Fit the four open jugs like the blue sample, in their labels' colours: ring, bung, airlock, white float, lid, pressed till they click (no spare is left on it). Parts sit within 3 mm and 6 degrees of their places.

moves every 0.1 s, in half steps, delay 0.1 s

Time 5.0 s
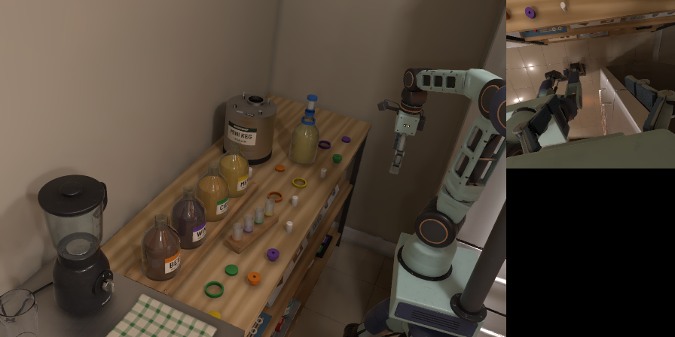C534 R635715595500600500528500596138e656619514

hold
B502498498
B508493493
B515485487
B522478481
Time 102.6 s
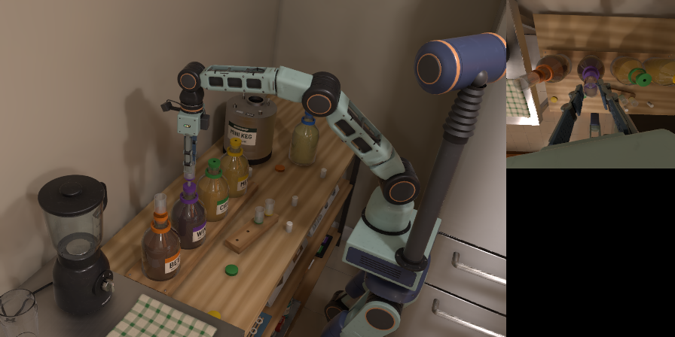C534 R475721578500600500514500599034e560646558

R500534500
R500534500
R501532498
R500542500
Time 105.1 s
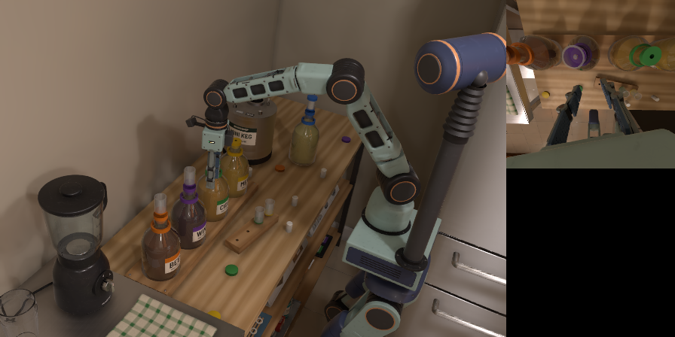C534 R495733578499600500517500599047e574635556

R574558537501506498500
R567560549e513492510
R561560554499504497500
R558560555501506498500
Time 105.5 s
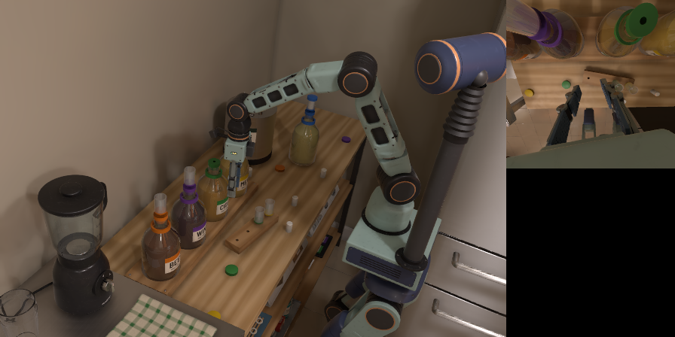C534 R511746586500600500520500598047e581630558

R561558554500506500500
R567554549500504500500
R568548542500504500500
R563544535
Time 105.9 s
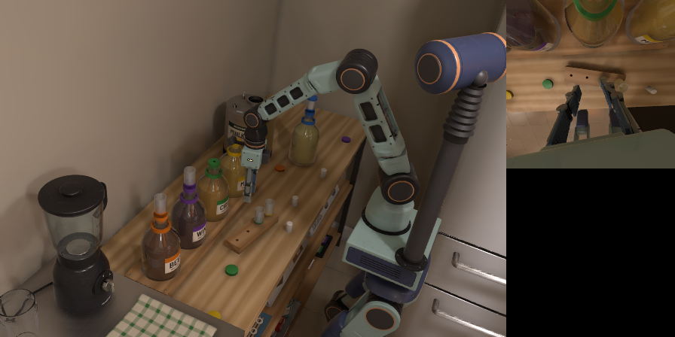C534 R525758597500600500524500597047e581630563

R545532526
R528522519
R513510510
R507504504
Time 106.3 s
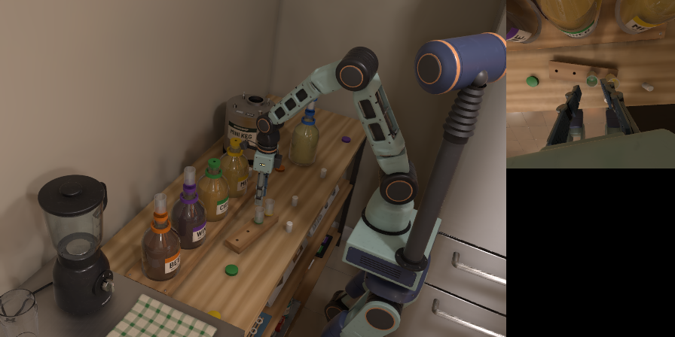C534 R534764603500600499525501597047e582630567

R502502501
hold
hold
hold
hold
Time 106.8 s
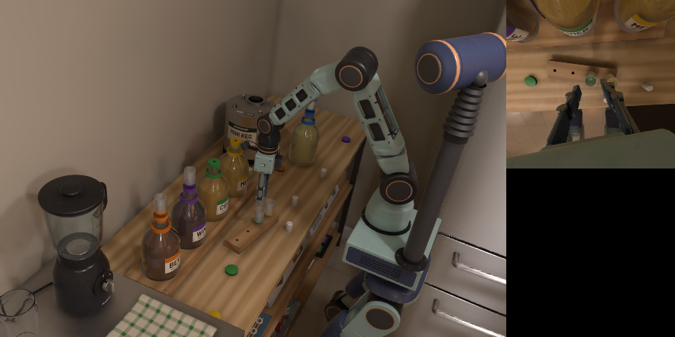C534 R534765603500600500525500597047e581630567

R500516500
R500534500
R500552500500502500500
R498558499
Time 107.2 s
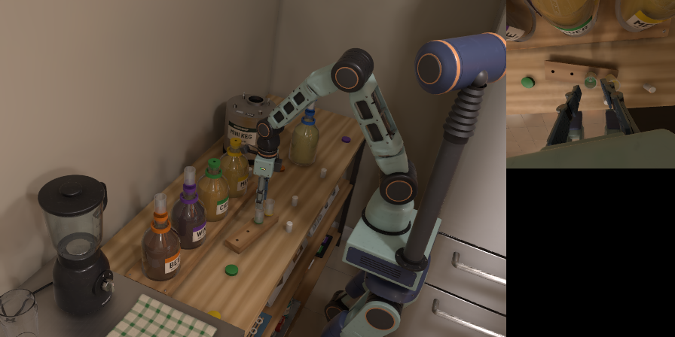C534 R534770603500600500525500597047e579632568

R500548500
R500532500
R500516500
R500506500500500500479
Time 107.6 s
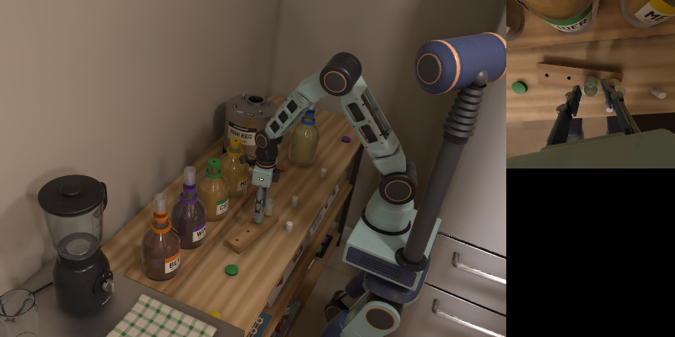C534 R534779603500600500525500597047e573637571

R500502500
R500502500
hold
hold
